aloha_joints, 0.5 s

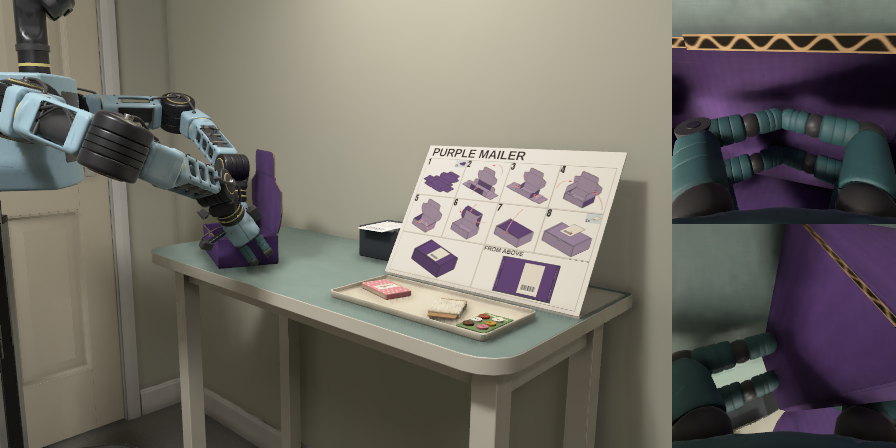R joints 73 54 -99 113 55 -36 -30, 500 -91 819, 44 47 -77, -32 88 36, 8, tips 19 -13 106, 19 12 108, -19 11 106, -19 -12 105. L joints 93 21 -117 91 96 -52 -17, 466 20 793, 2 -21 -98, -10 97 -21, 0, tips 19 3 106, 19 -6 107, -19 -5 107, -19 4 106. Torso joints 652. Base. Camera 345 -1423 1126, 24 95 -17, 97 -25 0
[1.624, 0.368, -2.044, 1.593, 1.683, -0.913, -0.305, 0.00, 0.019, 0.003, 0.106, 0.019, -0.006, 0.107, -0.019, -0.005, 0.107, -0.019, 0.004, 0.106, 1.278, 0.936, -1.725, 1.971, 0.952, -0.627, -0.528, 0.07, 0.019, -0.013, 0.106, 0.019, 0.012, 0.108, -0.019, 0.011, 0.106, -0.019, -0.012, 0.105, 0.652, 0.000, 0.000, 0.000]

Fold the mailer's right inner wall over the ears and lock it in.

[1.613, 0.365, -2.048, 1.580, 1.682, -0.909, -0.312, 0.00, 0.019, -0.007, 0.098, 0.019, 0.012, 0.091, -0.019, 0.013, 0.092, -0.019, -0.012, 0.092, 1.186, 0.956, -1.690, 1.995, 0.697, -0.573, -0.412, 0.00, 0.019, -0.008, 0.104, 0.019, 0.003, 0.102, -0.019, 0.002, 0.098, -0.019, -0.003, 0.099, 0.651, 0.000, 0.000, 0.000]
